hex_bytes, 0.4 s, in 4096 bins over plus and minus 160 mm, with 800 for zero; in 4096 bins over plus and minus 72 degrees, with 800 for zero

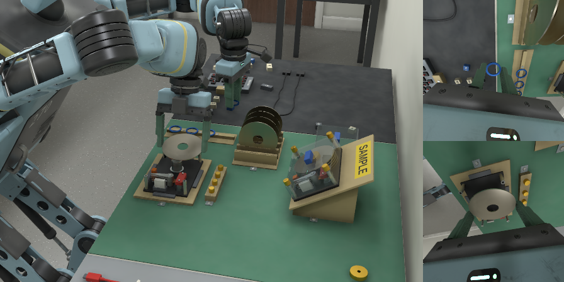R -69 683 1133, -6 96 -28, 97 0 -23, 93. L 54 692 1374, 0 100 0, -47 0 -88, 31. Base. Camera 765, 0 51 86, 100 0 0

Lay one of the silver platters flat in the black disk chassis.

8197879128007588053F0800800800800800800CDF800800800
